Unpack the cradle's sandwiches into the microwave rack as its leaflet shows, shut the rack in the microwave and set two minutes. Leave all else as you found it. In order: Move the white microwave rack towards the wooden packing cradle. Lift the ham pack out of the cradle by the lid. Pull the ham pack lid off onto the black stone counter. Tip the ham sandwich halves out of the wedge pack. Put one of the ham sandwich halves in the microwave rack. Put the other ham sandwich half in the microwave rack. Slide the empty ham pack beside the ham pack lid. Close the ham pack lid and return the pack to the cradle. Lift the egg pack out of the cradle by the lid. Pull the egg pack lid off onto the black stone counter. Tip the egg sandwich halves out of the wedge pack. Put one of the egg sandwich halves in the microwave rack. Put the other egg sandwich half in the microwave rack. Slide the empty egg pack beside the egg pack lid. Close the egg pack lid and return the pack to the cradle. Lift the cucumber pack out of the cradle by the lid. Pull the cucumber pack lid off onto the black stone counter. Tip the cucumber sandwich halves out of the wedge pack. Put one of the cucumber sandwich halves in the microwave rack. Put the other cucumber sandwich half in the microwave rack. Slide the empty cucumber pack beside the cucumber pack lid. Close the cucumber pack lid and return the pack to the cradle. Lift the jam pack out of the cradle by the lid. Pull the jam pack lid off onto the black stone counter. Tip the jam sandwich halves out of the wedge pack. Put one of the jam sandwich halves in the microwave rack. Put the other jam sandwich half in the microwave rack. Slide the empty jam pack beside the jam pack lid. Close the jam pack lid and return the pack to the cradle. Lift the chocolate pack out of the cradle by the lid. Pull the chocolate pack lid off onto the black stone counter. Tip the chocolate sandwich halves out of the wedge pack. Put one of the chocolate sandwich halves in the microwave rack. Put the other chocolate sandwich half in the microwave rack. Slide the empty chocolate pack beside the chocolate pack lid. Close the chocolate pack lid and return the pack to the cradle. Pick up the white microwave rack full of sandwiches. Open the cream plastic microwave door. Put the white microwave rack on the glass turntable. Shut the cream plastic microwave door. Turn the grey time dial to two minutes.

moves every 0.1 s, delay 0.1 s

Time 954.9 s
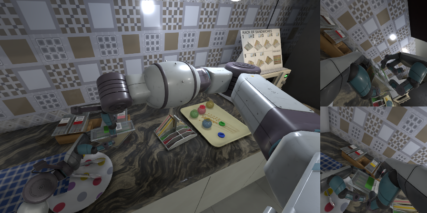C535 R451595350493600497461499592031t524523634i525593636m509555585e575549366 L447607348592500539539500408051t521477653i530406655m505405654e417654198 E466535

Rm500499505
Rm500500503
hold
hold
R501500500500500498500
R501500500501500496500
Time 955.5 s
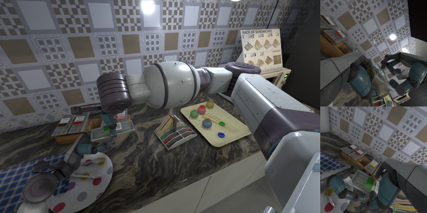C535 R451595350493600497461499592030t524523634i525593635m509555593e575549366 L447607348592500539539500408051t521477653i530406655m505405654e417654198 E466535

R501500500501500496500
R500502500501500496500
R501505500501500497500
R501507499
R501508500501500499500
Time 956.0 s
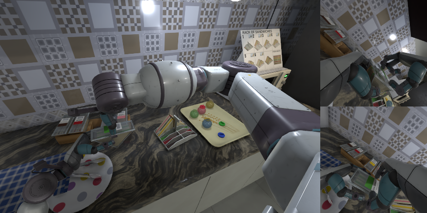C535 R452596351499600499461501592030t524523634i525593635m509555593e572548366 L447607348592500538538500408051t521477653i530406655m505405654e417654198 E466535

R500508500
hold
hold
Ri499501502
R501504499i499502502
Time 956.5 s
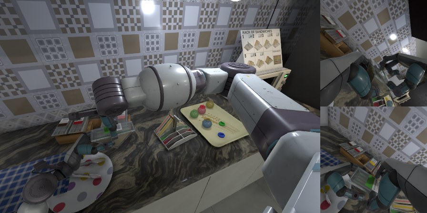C535 R452598351499600500461499592030t524523633i525592634m509555593e572549366 L447608347592500539539499408051t520477653i529406655m505405654e417654197 E466535

Rt500502500i500501502
Rt500505500i500501501
hold
Rt500503500i500496500
Rt501510498i502488498m500500497
Rt502518495i503481494m500499496
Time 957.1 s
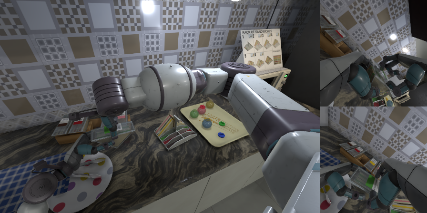C535 R452598351499600500461499592028t524525634i525593634m509555593e572549366 L447608348592500539539499408051t520477653i529406655m505405654e417654197 E466535

Rt502520494i503481494
Rt502522493i503481494m500500496
Rm500500496
Rm500500496
Rm500500496
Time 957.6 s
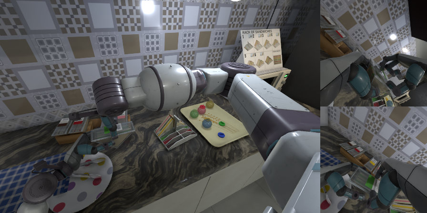C535 R452598351499600500461499592026t524526634i525590634m509554587e572549366 L447608348592500539539499408051t520477653i529406655m505405654e417654197 E466535

hold
Rm500500496
R500503499 Lt507462490
R500500500499499500500m500501497
R500496500
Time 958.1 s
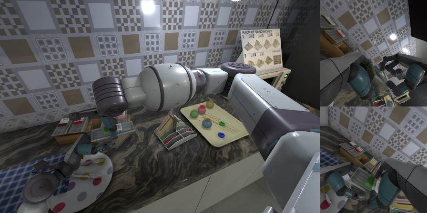C535 R452598351499600500461499592026t524526634i525590634m509554581e572549366 L447608348592500539539499408051t520477653i529406655m505405654e417654197 E466535

R500493500499499501500
R501490501499499501500
R503487502499499501500 L499501500498501503500
R506482504e511489499 L498502499497501507500t502461489m501513497
R513478509e519487497 L497500499495500512500
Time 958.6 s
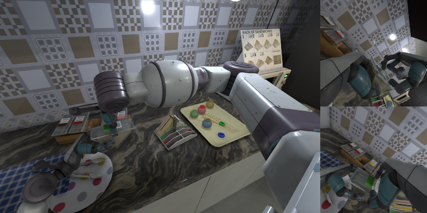C535 R452594351498600499459500591026t524527634i525590635m509555580e574548366 L447607347592501538538500408051t523478653i530406655m505406654e416654198 E466535

R519476517499500501500e528488494 L497500498493500515500
R522482531499501502500e535494491 L497498498493501516500
R522492543499502503500e538500489 L497499499493501517500
R521498551499502503500e537503489 L497499500493501517500
R520500553499502503500e534503489 L497500499492501517500
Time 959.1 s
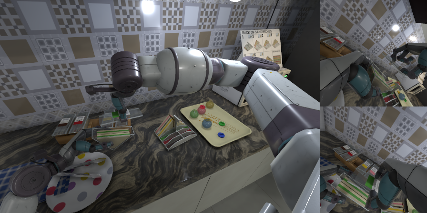C535 R461585363495600498460500592026t524527634i525590635m509555580e587544363 L445608347589528536537500407051t522478653i530406655m506406654e403647201 E466535

R520501552499502503500e530504489 L497500499492501517500
R520499551499502504500e526502489 L496496499493501517500
R521500551499502504500 L498499499493501516500
R521502552499502504500 L498500499493501516500
R520504551500503503500 L498499499495500513500
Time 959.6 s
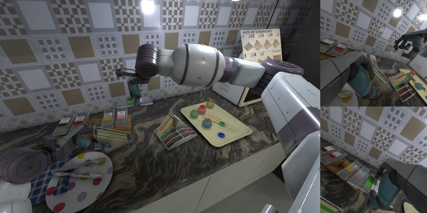C535 R471585389490599495463501593026t524527634i525590635m509555580e602545357 L443609346577556529536498407051t522478653i530406655m506406654e392638208 E466535

R519511549500503502500 L498500499496500509500
R516523541e508506496 L499500499498500505500
R512534532501502500500e505508497 L500499500499501503500
R508545520e502512498 L500500500
R504549510502501498500e498514500
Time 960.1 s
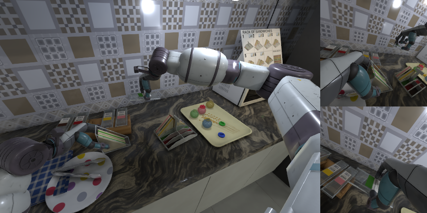C535 R480593412487599494466501594026t524527634i525590635m509555580e607548355 L442610345568569525537498407051t522478653i530406655m506406654e387633212 E466535

R502554503502500497500e497515501
R500552501502500497500e494516502
R500551501502501497500e493516502
R500552500502501497500e492516502
R500553500501500497500e491517502
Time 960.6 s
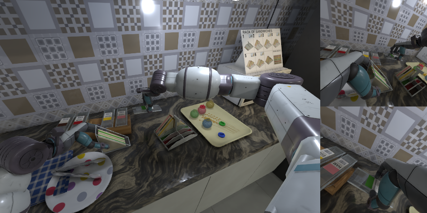C535 R482619415492600497467501594026t524527634i525590635m509555580e605556355 L442609345568569525536498407051t522478653i530406655m506406654e387633213 E466535

R501550502501500497500e490517502
R500544501502500497500e491515502
R501536501
R500525500
R500515500 Lt502461489
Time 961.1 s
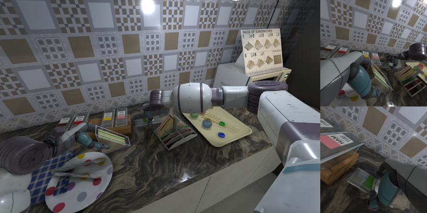C535 R482643416497600498467500595026t524527634i525590635m509555580e601563356 L442610345568569525536498407051t522478653i530406655m506406654e387633212 E466535

R500507499
hold
hold
hold
hold
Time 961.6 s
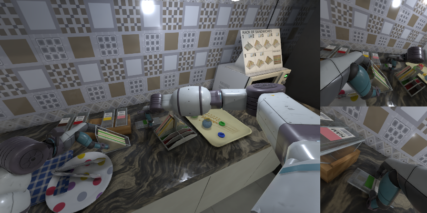C535 R482646416496600500467499595026t524526634i525590635m509555580e600565356 L442610345568569525536498407051t521478653i530406655m506405654e387633213 E466535

hold
Rt501511496i502490497
Rt500499500i500499500
Ri500501500
hold
Rt500499500i500501500
Rt500498501i500501501
Rt500497501i499502502
Rt500496502i499502503
R501500500
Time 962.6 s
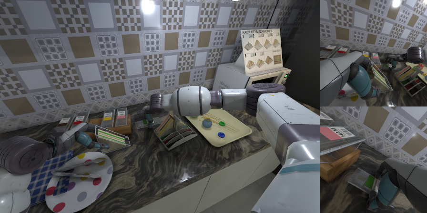C535 R482646416496600499467499595028t524525634i525592634m509555580e600565356 L442609345568569525536498407051t521478653i530406655m506405654e387633213 E466535

R501494500t500497502i499502503
R500483500t500498501
R500470500t500500501m500500501
R500468500t500501499i500499498m500499507e502486501
R500476500m500498509
